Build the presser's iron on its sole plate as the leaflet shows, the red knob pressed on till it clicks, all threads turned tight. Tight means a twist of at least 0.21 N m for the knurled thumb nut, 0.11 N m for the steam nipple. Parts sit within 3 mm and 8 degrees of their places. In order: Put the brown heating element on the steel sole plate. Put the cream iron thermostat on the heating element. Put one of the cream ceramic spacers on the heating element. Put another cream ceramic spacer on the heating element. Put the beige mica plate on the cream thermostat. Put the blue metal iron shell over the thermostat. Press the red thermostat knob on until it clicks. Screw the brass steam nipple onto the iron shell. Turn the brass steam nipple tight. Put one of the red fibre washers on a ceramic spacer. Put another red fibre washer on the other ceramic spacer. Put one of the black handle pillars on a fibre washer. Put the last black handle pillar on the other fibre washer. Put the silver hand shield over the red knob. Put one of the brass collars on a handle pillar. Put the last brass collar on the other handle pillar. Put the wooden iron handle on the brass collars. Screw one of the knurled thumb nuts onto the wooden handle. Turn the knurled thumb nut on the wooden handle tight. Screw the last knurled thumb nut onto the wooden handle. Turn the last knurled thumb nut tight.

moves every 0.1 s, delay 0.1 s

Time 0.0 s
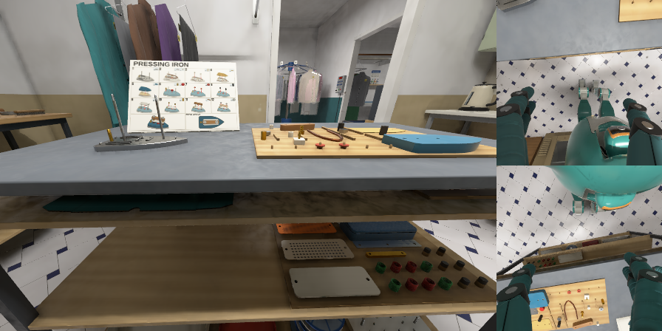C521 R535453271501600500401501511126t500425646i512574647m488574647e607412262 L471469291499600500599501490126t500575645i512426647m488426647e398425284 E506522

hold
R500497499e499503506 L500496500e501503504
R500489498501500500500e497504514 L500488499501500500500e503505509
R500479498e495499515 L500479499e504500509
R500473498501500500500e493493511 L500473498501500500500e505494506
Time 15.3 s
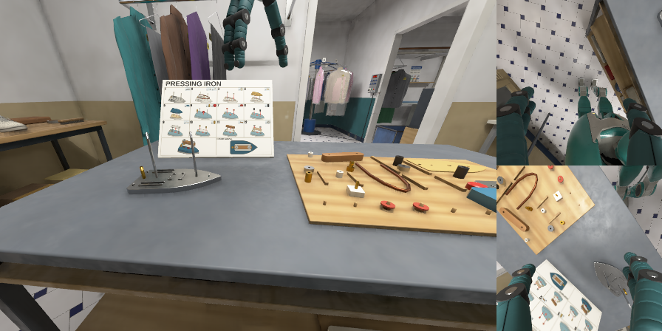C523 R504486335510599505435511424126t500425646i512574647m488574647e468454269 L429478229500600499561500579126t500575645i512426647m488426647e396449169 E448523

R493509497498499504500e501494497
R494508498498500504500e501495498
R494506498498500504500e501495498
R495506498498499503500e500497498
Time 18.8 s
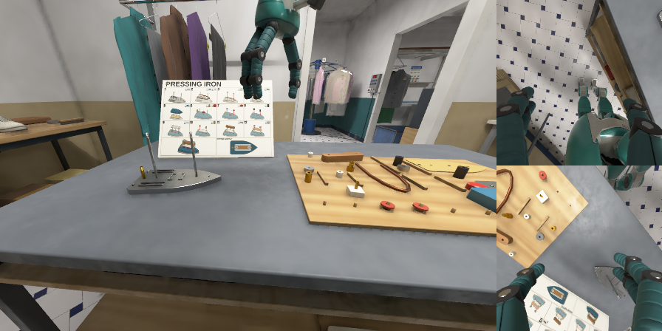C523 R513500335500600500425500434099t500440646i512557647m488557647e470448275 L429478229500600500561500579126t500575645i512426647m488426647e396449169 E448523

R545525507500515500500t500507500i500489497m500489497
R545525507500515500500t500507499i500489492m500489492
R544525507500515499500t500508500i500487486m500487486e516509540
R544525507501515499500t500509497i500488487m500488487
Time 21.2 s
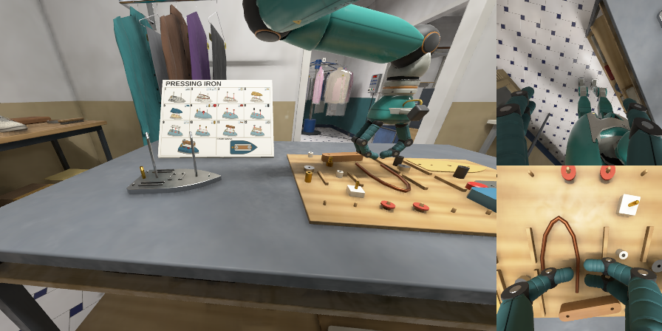C523 R579538346500600500400500505013t500484630i512514630m488514630e507468331 L429478229500600499561500579126t500575645i512426647m488426647e396449169 E448523

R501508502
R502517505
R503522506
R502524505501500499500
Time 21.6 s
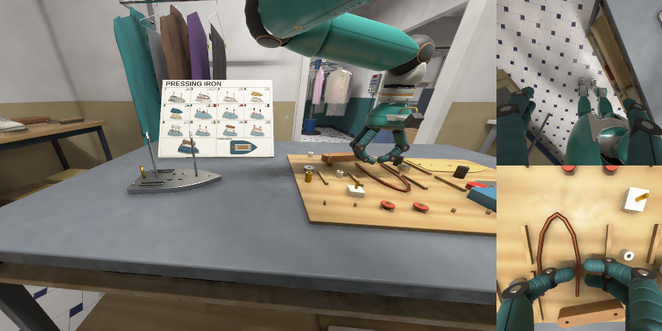C523 R580543348500600500400500505013t500484630i512514630m488514630e508470332 L429478229500600500561500579126t500575645i512426647m488426647e396449169 E448523

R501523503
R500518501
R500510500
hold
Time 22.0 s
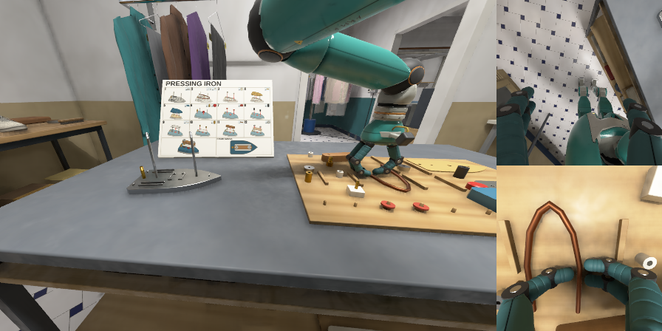C523 R580551349500600500400500505013t500484630i512514630m488514630e509476332 L429478228500600500561500579126t500575645i512426647m488426647e396449169 E448523

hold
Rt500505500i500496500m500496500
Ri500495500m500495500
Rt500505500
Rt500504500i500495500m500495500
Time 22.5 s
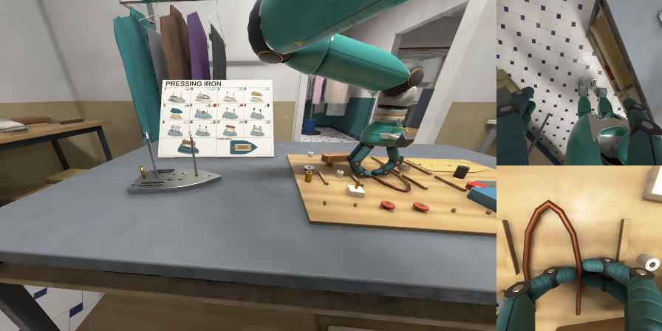C523 R580552349501600500400501505007t500488630i512512630m488512630e509476332 L429478228500600499561500579126t500575645i512426647m488426647e396449169 E448523

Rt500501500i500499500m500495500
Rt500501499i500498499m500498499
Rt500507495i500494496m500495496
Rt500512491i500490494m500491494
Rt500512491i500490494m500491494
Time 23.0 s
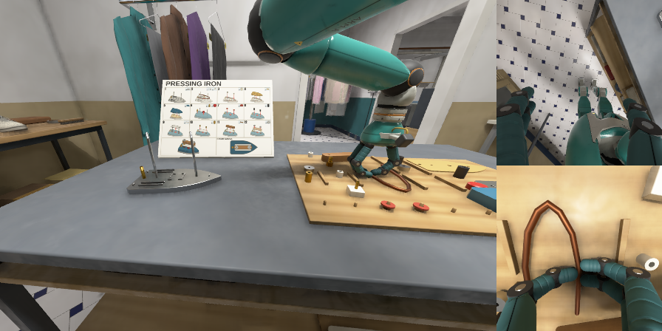C523 R580551349501600500400501505002t500490629i512509630m488508630e509476332 L429478229500600499561500579126t500575645i512426647m488426647e396449169 E448523

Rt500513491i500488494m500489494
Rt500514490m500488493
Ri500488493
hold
